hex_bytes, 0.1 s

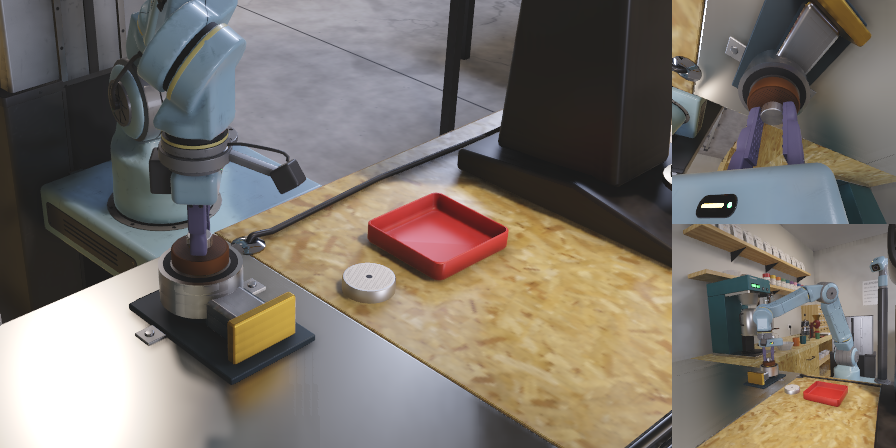R -121 582 949, 0 100 0, 0 0 -100, 23. Camera 1597, 1 51 86, 100 -3 0

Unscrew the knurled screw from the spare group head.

81E7FC8007FE80154CD07
